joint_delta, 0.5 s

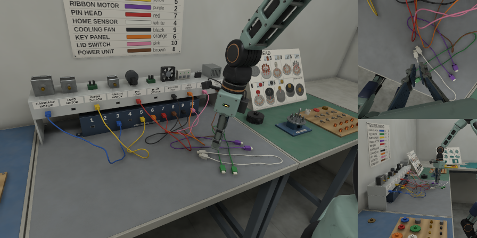R joints 52 34 26 117 -19 31 -41, 421 -205 879, 8 4 -100, 46 -89 0, 12. Torso joints 371. Base. Camera 86 258 1263, 66 -58 -49, -63 -77 6

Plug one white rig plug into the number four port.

R451528464485474494537499 B500500500
